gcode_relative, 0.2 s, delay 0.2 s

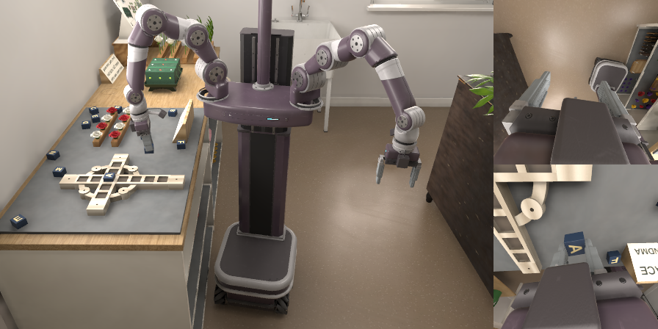R 234 -411 99, -6 11 -99, -94 -35 2, 35. L 398 503 160, 0 0 -100, 0 -100 0, 94. Base. Camera 1552 224 932, -82 -15 -55, -18 98 0

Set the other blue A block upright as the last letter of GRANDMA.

T1 G91 G1 X30.5 Y22.3 Z0.3 A1.7 B0.6 C18.2 S24.9
